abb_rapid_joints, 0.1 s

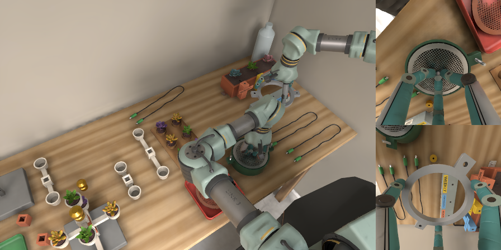R joints 108 20 -123 66 -89 87 -148, 618 -179 156, 0 0 -100, 94 -35 0, 136, tips 0 -78 147, 65 38 147, -65 38 147. L joints 76 14 -84 97 -142 116 134, 468 5 60, 0 0 -100, -3 100 0, 12, tips 0 13 147, 13 -8 146, -12 -7 147. Torso joints 368. Base. Camera 94 461 918, 54 -27 -80, -41 -91 3
T_ROB_R: MoveAbsJ [107.5,20.3,-123.2,66.2,-88.7,87.3,-148.2], vmax, fine, tool0;
T_ROB_R: g_MoveTo 136.2;
T_ROB_R: Set_thumb [0.0,-78.1,147.3];
T_ROB_R: Set_index [65.1,37.8,147.2];
T_ROB_R: Set_middle [-64.7,37.7,147.2];
T_ROB_L: MoveAbsJ [75.6,13.9,-83.6,96.6,-142.4,115.7,134.4], vmax, fine, tool0;
T_ROB_L: g_MoveTo 11.8;
T_ROB_L: Set_thumb [0.0,13.2,146.5];
T_ROB_L: Set_index [12.8,-7.5,146.3];
T_ROB_L: Set_middle [-11.9,-6.6,146.7];
Set_torso [367.8];
Set_base [0.0,0.0,0.0];

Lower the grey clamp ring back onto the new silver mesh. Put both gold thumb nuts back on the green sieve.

T_ROB_R: g_MoveTo 121.5;
T_ROB_R: Set_thumb [3.0,-55.4,151.2];
T_ROB_R: Set_index [35.0,14.8,150.2];
T_ROB_R: Set_middle [-43.6,26.6,151.1];
T_ROB_L: g_MoveTo 18.0;
T_ROB_L: Set_thumb [0.0,17.2,146.5];
T_ROB_L: Set_index [15.0,-9.1,146.1];
T_ROB_L: Set_middle [-14.1,-8.2,146.5];
